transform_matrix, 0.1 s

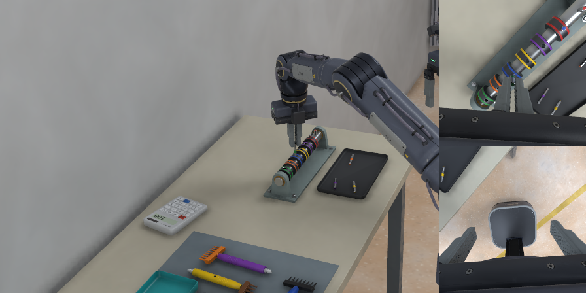R 444 -33 251, 0 0 -100, 0 -100 0, 110. L 663 286 116, 7 -1 -100, -19 -98 0, 6. Camera -886 1056 1032, 83 -30 -47, -38 -92 -9
right matrix: 1.000 -0.001 -0.002 0.444 -0.001 -1.000 -0.001 -0.033 -0.002 0.001 -1.000 0.251; gripper: 0.110
left matrix: 0.980 -0.185 0.068 0.663 -0.185 -0.983 -0.011 0.286 0.069 -0.002 -0.998 0.116; gripper: 0.006

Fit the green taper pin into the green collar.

right matrix: 1.000 -0.001 -0.001 0.444 -0.001 -1.000 -0.001 -0.033 -0.001 0.001 -1.000 0.250
left matrix: 0.980 -0.185 0.067 0.664 -0.185 -0.983 -0.011 0.286 0.068 -0.002 -0.998 0.134; gripper: 0.000
